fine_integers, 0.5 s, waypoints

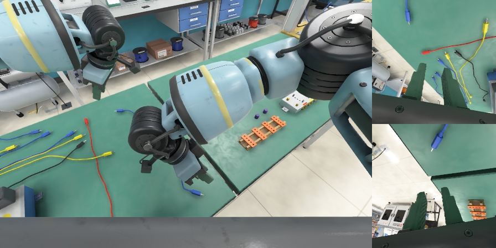R 319 -52 958, -9 -58 -81, 89 31 -33, 24. L 556 277 1037, 4 45 -89, -100 6 -1, 26. Base. Head 0 51. Camera 159 0 1366, 63 0 -78, 0 -100 0
31928,-5177,95811,14927,23361,-8307,2437,55590,27730,103691,-18956,20025,4407,2636,0,0,0,-12,8914

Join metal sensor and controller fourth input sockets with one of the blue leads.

31549,-2062,95289,19649,18231,-8563,2437,62400,27066,102460,-16991,19210,5797,2636,8,3,-4,-7,8913
